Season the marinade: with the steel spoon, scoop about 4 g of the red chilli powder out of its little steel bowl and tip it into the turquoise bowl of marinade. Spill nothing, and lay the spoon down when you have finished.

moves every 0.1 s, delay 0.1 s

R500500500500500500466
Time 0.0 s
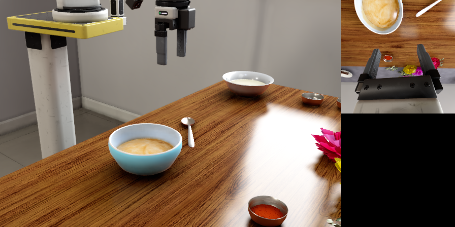C522 R501545430500600500548500588068

R501503502501502501500
R504507506503506504500
R508515514506512508500
R512524522510518512500
R514531527513522514500
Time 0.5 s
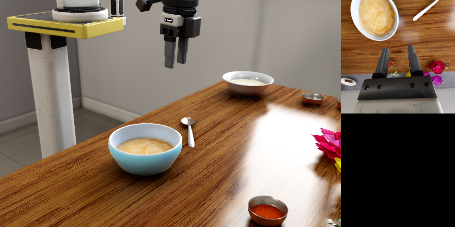C522 R503549434492599507559499581034

R513533530515524514500
R511534531516525514500
R510535532518525512500
R509535533519525510500
R507535534519525509500
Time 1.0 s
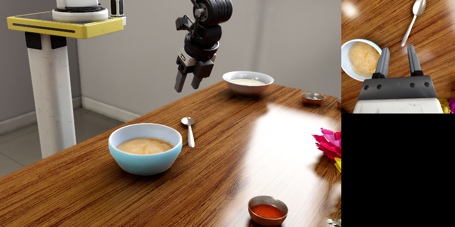C522 R510567450479588542588498547034

R506535534519525507500
R504534534520524505500
R503527528517520503500
R502518520511514502500
R501510511506507501500
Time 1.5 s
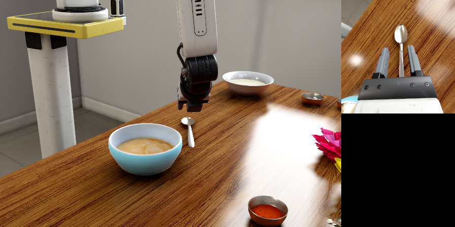C522 R512584467495567574600500507034

hold
hold
R500501500
R500506500
R501512500
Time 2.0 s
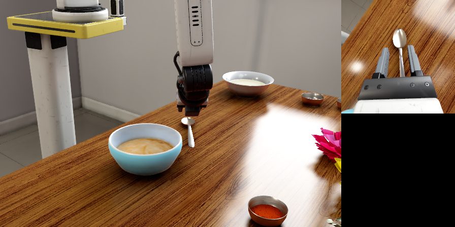C522 R512586469497564577600500504034

R501519499
R501523499
R501521500
R501515500
R501510500
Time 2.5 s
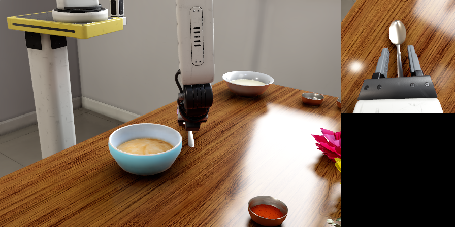C522 R513596469497564577600500504034

R500507500499500499500
R500503500
R500501500500500500500
hold
hold
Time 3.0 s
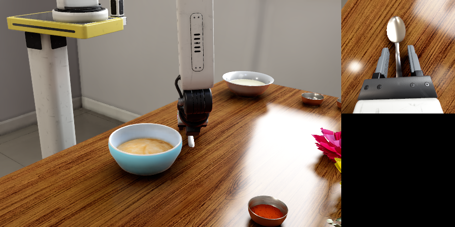C522 R513598468497565576600500504034

R500500500500500500466
hold
hold
hold
hold
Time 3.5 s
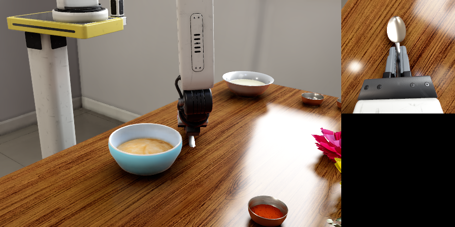C522 R513598468497565576600500504007

hold
R500495500
R500490499500499500500
R504483495499494499500
R509478489498488497500
R516477480496480494500
R521479473494473493500
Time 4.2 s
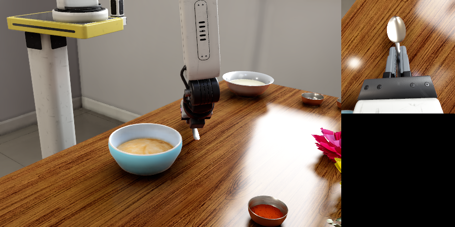C522 R515592466492566575599498513007

R525481470493468492500
R526481468493467491500
R526481468493467491500
R526482468493467491500
R523485469495467491500
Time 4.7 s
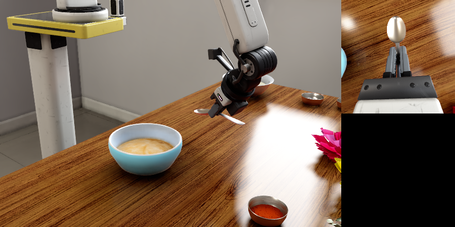C522 R527581450466577554576489564007

R518488470498468490500
R513491471501468490500
R510494472503467490500
R509495473505467490500
R509495473505467489500
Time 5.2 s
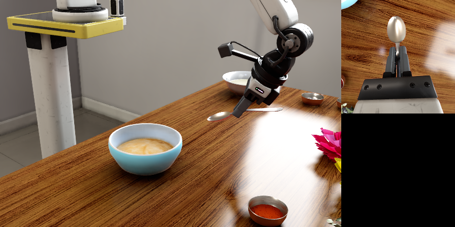C522 R537575434457586528523481595007

R509495473505467489500
R509495473504467489500
R509495473504467489500
R510496473505467490500
R509497471507467492500
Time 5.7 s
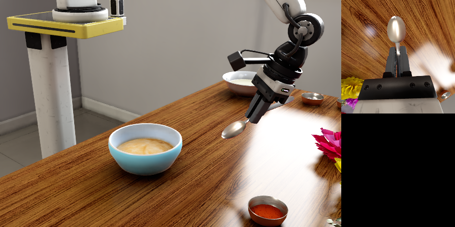C522 R541572420463592511460474588007

R506500469508467494500
R503502466509467496500
R501504464511467498500
R500505462511467499500
R499505462511467499500
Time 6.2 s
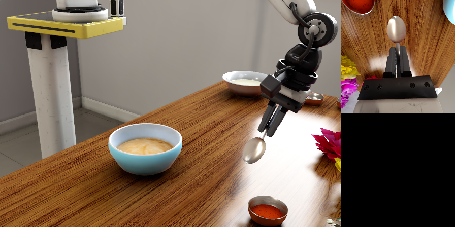C522 R544573403468595505416469545007

R500504464511468499500
R500504467510470499500
R500504475508477499500
R500502484505485500500
R500501492502493500500
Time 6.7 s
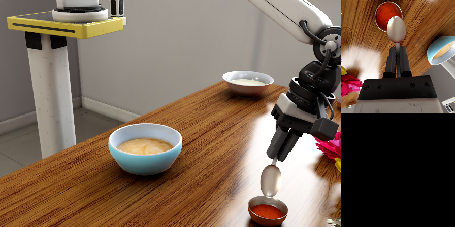C522 R544575385467594506406468489007

hold
hold
hold
R499502505502500501500
R498505510503500501500
R497509514505500502500
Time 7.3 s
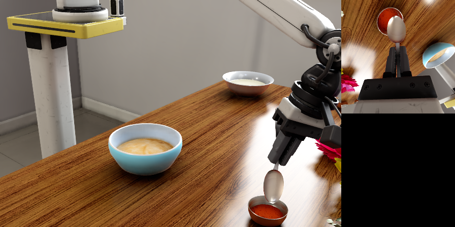C522 R544575384466594506407468483007

R497510515505500502500
R497511511504500502500
R499512506
R499513502
R500512501
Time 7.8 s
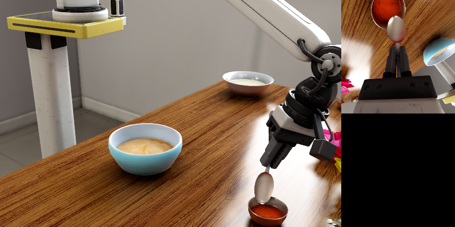C522 R543581390464592513408466480007

R500510500
R500507499500499500500
R498505498499495503500
R497503496497490506500
R497503496494484510500
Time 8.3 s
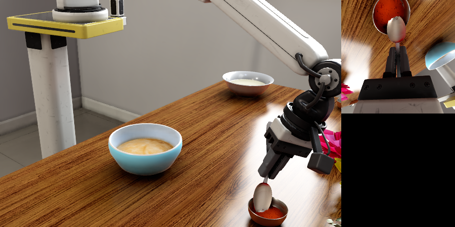C522 R542586389462592511409465478007

R498504497491480513500
R498504498488478513500
R498505499488478511500
R500504500490481508500
R501503500491486504500
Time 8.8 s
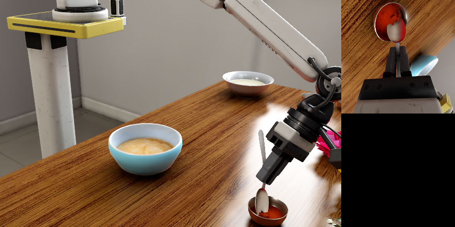C522 R541588388445581480430442457007

R501503500491493496500
R500503501491498487500
R499505502490500481500
R499506503489500478500
R499506503489500478500
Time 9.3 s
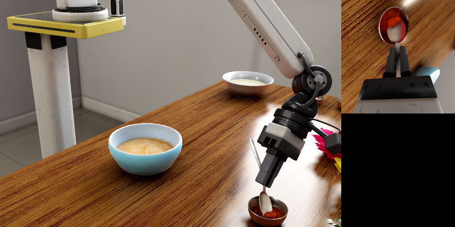C522 R541590388459581459429443459007

R499506503490500479500
R499507502491501481500
R501506501492501483500
R501505500493500485500
R500502500494500489500
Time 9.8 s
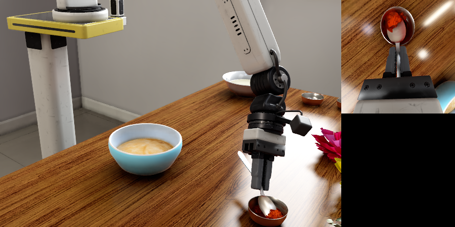C522 R541593389489582444412466468007

R500501500495500491500
R501500500495500490500
R502500500494500489500
R502500500494500488500
R501500500493500487500
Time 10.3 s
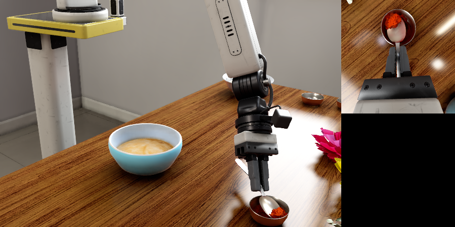C522 R541594389505576435407480470007

R498499500492501486500
R496499501492501485500
R497498502492500486500
R498496502492499488500
R499495501493500493500
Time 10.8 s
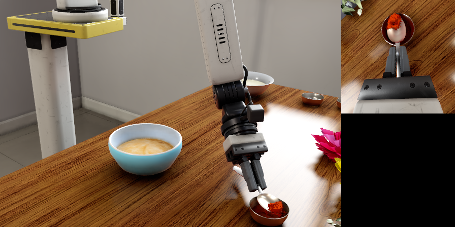C522 R540593390522563426404500472007

R500495500495500497500
R500497500497500499500
hold
hold
hold
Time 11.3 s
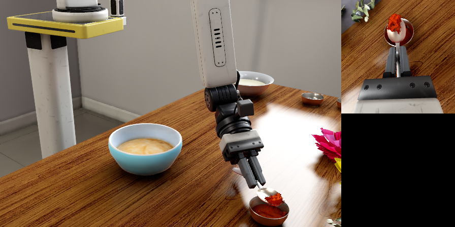C522 R540592390526555421404505471007

hold
hold
R497496505500503500500
R492491511500507500500
R485484519500513500500
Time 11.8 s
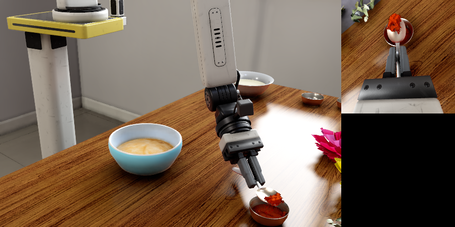C522 R539591391525555421404505473007

R479479526501518500500
R476476531501521500500
R473477533500522501500
R470483534500524501500
R469490533500525500500
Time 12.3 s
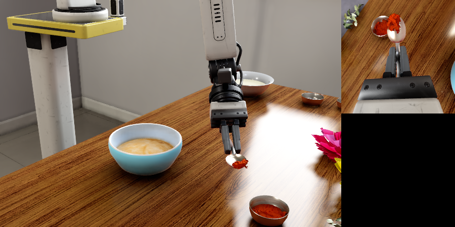C522 R528580405499556417400505504007

R468496532501526500500
R467500532501527500500
R466501533501528500500
R466501532501527500500
R469500529503524499500
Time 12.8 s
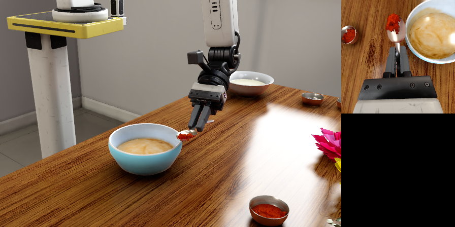C522 R511578422461557428414504550007

R474499524506521498500
R482496515513514496500
R490493505519507493500
R495491499523503491500
R497490497524501490500
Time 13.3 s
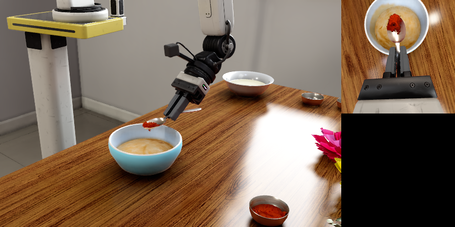C522 R499576433445570454433497574007

R498490496524500490500
R498491495524500490500
R498492494523500490500
R498493494523499490500
R497493494523499491500
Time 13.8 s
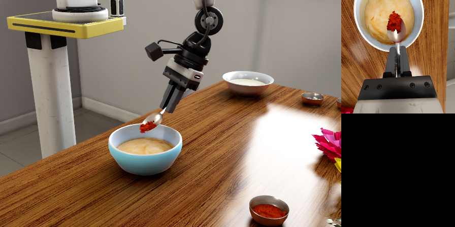C522 R498571430460591491432477570007

R497493494523499491500
R497494493523500490500
R496495492524500490500
R496495491524499489500
R496494491523499489500
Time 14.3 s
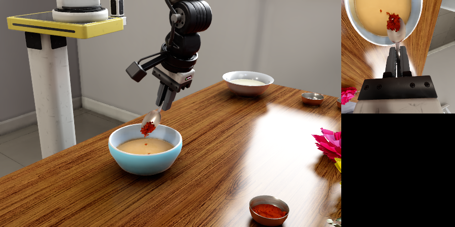C522 R496568427477592531426463557007

R497495492520500491500
R498496494514500494500
R499498497508500496500
R499499499
hold
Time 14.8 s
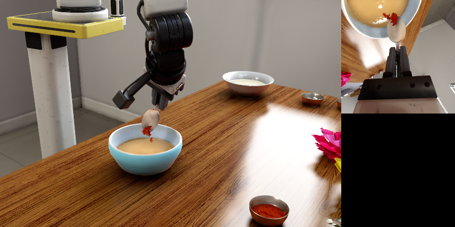C522 R495566423490581558420459544007

hold
hold
R501500499
R506499496499501501500
R513496491498503501500
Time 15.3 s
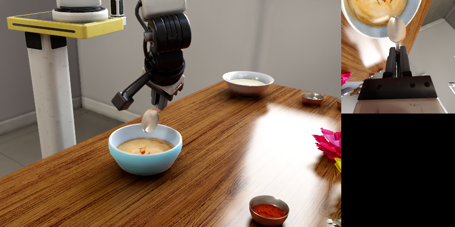C522 R495566423490581558420459544007

R525492483496506500500
R535490475494510500500
R541490471493511500500
R544492470493512500500
R545496469493512500500
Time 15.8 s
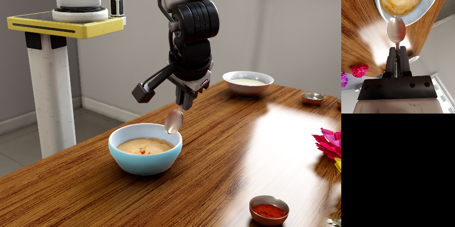C522 R509562413497585552427462557007

R545499468493512500500
R544503469493512501500
R543508470493512501500
R540518472493511501500
R536526474493510501500
